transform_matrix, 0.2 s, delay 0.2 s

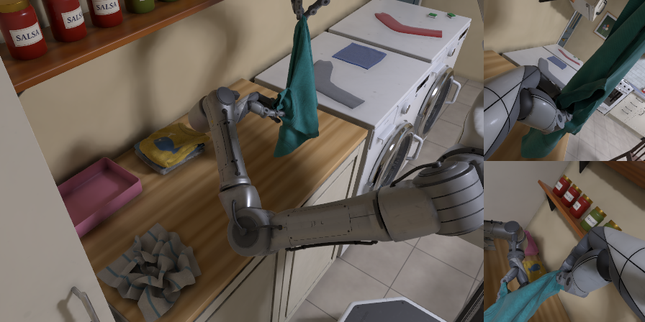R 576 -55 502, 24 15 -96, 72 63 28, 0, tips 19 50 131, 18 62 135, 6 57 135, -11 54 132. L 583 13 234, -76 -52 -39, -56 83 0, 0, tips 19 -52 131, 23 -63 136, 6 -59 135, -11 -55 131. Base. Camera 65 828 915, 47 -58 -67, -78 -63 0
right matrix: -0.649 0.723 0.238 0.576 0.760 0.633 0.148 -0.055 -0.044 0.277 -0.960 0.502; gripper: 0.000; thumb: 0.019 0.050 0.131; index: 0.018 0.062 0.135; middle: 0.006 0.057 0.135; ring: -0.011 0.054 0.132
left matrix: -0.320 -0.561 -0.764 0.583 -0.214 0.828 -0.518 0.013 0.923 -0.003 -0.385 0.234; gripper: 0.000; thumb: 0.019 -0.052 0.131; index: 0.023 -0.063 0.136; middle: 0.006 -0.059 0.135; ring: -0.011 -0.055 0.131
base: 0.000 0.000 0.000

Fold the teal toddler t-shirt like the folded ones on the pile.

right matrix: -0.619 0.748 0.242 0.576 0.785 0.604 0.140 -0.063 -0.041 0.276 -0.960 0.498; thumb: 0.022 0.078 0.115; index: 0.021 0.040 0.125; middle: 0.006 0.048 0.130
left matrix: -0.387 -0.612 -0.690 0.600 -0.276 0.791 -0.547 0.029 0.880 -0.021 -0.474 0.242; thumb: 0.022 -0.079 0.116; index: 0.021 -0.038 0.125; middle: 0.006 -0.049 0.129
